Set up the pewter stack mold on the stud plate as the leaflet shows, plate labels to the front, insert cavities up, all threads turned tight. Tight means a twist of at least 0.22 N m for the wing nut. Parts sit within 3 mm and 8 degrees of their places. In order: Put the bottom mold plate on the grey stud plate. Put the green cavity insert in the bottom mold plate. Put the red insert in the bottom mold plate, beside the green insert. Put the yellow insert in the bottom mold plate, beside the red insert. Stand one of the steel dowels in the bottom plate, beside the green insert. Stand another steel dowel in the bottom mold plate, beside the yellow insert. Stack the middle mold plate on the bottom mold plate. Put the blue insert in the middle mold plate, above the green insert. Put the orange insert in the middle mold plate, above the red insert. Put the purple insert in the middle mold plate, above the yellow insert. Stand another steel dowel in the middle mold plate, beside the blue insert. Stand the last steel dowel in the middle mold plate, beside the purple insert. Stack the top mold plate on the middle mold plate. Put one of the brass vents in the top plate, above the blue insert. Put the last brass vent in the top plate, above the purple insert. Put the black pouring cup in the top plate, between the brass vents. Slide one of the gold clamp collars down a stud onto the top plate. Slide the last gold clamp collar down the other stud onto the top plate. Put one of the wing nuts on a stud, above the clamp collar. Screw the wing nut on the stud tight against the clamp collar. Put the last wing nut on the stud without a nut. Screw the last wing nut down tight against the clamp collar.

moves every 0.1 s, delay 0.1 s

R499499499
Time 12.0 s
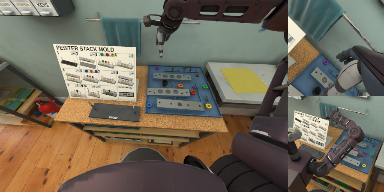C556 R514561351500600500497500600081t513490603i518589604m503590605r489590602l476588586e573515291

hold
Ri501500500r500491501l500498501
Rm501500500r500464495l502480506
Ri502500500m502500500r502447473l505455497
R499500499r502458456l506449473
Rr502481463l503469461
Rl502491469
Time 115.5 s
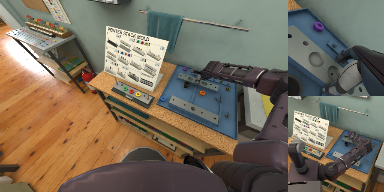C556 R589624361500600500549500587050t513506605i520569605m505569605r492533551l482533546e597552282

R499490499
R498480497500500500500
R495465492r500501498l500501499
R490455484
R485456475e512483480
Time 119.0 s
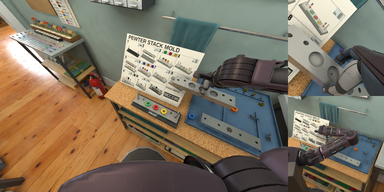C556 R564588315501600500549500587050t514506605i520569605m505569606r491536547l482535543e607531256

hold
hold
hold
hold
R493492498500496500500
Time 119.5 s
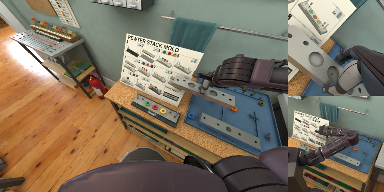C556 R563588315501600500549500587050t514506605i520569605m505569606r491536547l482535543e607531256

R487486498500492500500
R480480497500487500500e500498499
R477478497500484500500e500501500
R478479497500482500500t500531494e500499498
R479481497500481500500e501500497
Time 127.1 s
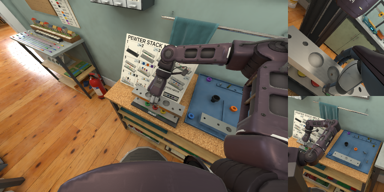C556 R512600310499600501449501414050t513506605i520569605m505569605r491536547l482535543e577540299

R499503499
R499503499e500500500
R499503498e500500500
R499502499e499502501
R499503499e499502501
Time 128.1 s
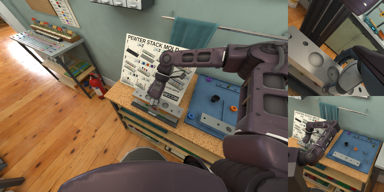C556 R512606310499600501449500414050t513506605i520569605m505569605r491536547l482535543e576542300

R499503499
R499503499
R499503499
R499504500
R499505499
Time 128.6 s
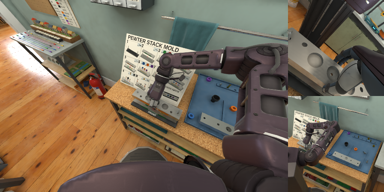C556 R512609310499600501449500414050t513506605i520569605m506569605r491536547l482535543e576544300

R499503499
R499502498
R499502499
R499503499
R499503499
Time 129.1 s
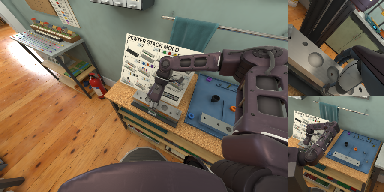C556 R512612310499600501449500414050t513506605i520569605m506569605r491536547l482535543e575546300

R499503499
R499503499
R499503499
R499503498
R499502498
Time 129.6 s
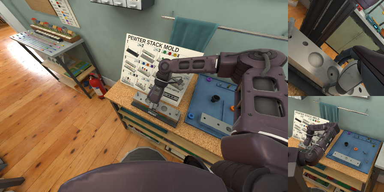C556 R512615310499600500449500414050t513506605i520569605m506569605r491536547l482535543e575548301

R499502499
R499503499e498499501
R499503499
R499501499
hold
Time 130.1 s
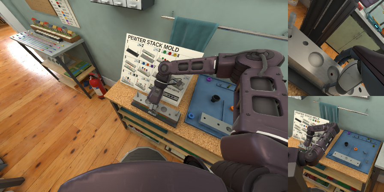C556 R512617310499600501449500414050t513506605i520569605m506569605r491536547l482535543e574548301

R499497499
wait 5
R499500499t501521498i499490499m500490498
Rt500505500i500498500m500498500
Rt500498500i500502500m500501500
Rt500497500i500504500m500504500
Rt500495500i500507500m500508500r500500501l500500501
Ri500507500r500500503l500499503
Rt499499500i500504500r500499503l501497503
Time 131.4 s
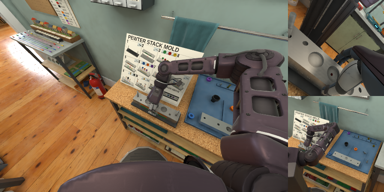C556 R512617310499600501449500414059t513502605i520573606m506573605r491536547l482535543e575548301

Rt499502500r500498505l500499503
Rr500499503l500500502
Rr500500503l500500501
Rr500500502l501500501
Rr500499502l501500501
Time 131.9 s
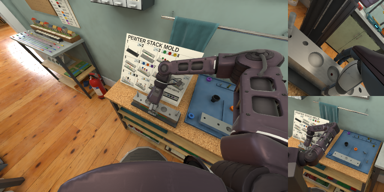C556 R512617310499600501449500414063t512501605i520577606m506577605r491534553l482533547e575548301

Rr500500502l501500501
Rl500500501
R500495499r500500501l500500501
R500488499l500500501
R499483499l500500501
R498481499
R499486499
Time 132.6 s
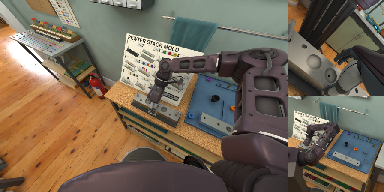C556 R512613310499600501449500414063t512501605i520577606m506577605r491534556l482533549e575546301

Rl501500501
hold
R499499500
hold
B499501498
R499500499 B493506487
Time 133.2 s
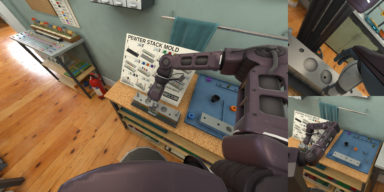C556 R512609310499600501449500414063t512501605i520577606m506577605r491534556l482533550e576545300

B484515470
B476524453
B471529443
B470531440
B472529445
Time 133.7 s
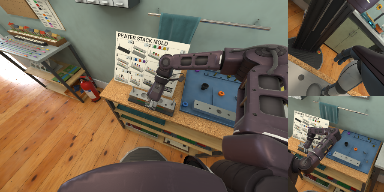C556 R512609310499600501449500414063t512501605i520577606m506577605r491534556l482533550e575545304

B477523455
B486514472
hold
hold
R502499504500504500500i500499500m500498500 B500500500
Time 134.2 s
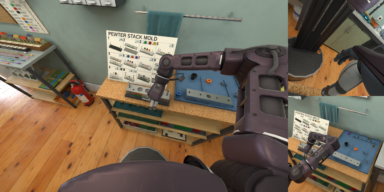C556 R512609310499600501449500414063t512501605i520577606m506577605r491534556l482533550e576545301

R503496502500508500500t500510500i500489500m500488500
R504492501500512500500
R506491503500516500500t500509500i500491500m500495500
R508491506500518500500t500502500m500496500
R509491506500519500500t500502500
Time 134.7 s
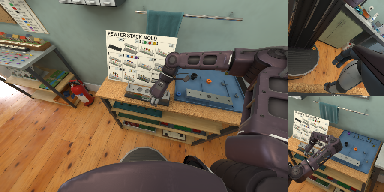C556 R515606312499600501433500426043t513511605i520566606m506567606r491534556l482533550e581544297

R508491505500519500500t500499500m500499500e516493486
R508491505500519500500t500507499i500495499m500497499r500500499l500500499e515492486
R508491505499520500500t500502500i500499500m499500500r501500500l500499500e516495485
R508491505500520501500r501500500e515496485
R508492505500519500500t500499500i500502500m500501500r500500501e514495485
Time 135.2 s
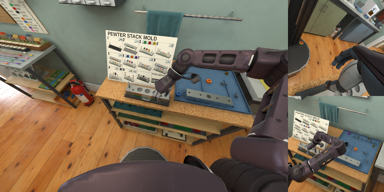C556 R519602315499600500412499453036t513515605i520563605m505564605r492534555l482533550e588541290

R508492505500519500500r499500500e513495485
R508492506500519500500l500501500e513497485
R509492506500519500500e512496485
R508493505500519500500e511494485
R508493505500519500500
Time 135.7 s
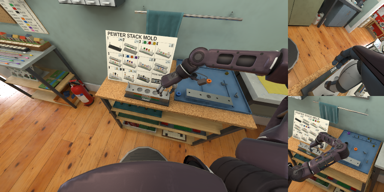C556 R524598318499600501401499485038t513514605i520564605m505565605r491534556l482533550e595539283

R508493505500519500500
R508493505500519500500
R508493505500519500500
R508493506500519500500e509501487
R508495506500519500500e508502488
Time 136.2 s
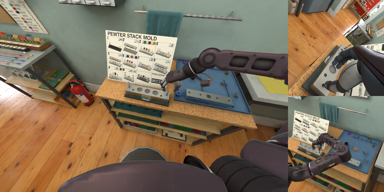C556 R529595321499600501402499520038t513514605i520564605m505565605r491534556l482533550e600536276

R508497506500519500500e508505489
R508498505500519500500e507506490
R508499505500520500500
R508500505500520500500
R508500506500519500500e505507493
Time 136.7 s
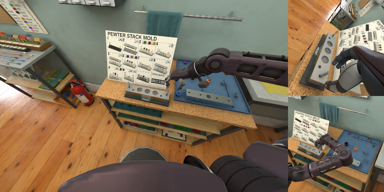C556 R534594324499600501415498552038t513514605i520564605m505565605r491534556l482533550e603538270

R508500506500519500500e504506494
R508501506500520500500
R508502506500520500500
R508504505500519500500
R508508505499519500500
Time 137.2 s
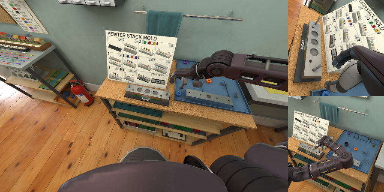C556 R538594327499600501438498578038t513514605i520564605m505565605r491534556l482533550e605540267

R508512505499519499500
R508514506500519499500
R508515506500520500500
R508516506500520500500
R508516506500519500500
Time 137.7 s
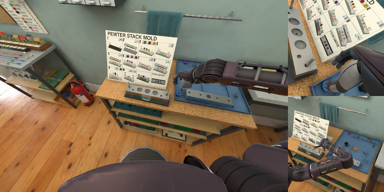C556 R543601330499600500468499595038t513514605i520564605m505565605r491534556l482533550e605542269

R508516506500519500500
R508516505500519499500e496503509
R508516505500519499500e494502511
R507516506501519500500
R508517506500520500500
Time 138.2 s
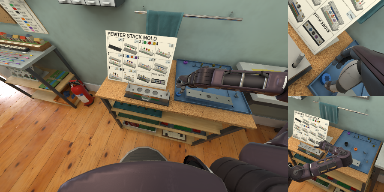C556 R548610334500600500501500600038t513514605i520564605m505565605r491534556l482533550e602545274

R508516505500519499500
R507515505500517499500
R506513504500515500500
R504509503500511500500
R503506501500507500500
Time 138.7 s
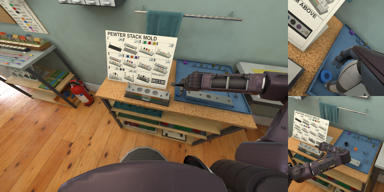C556 R552618336500600500532500595038t513514605i520564605m505565605r491534556l482533550e599548279

R501503500500504499500
hold
hold
R497506499
R496513499
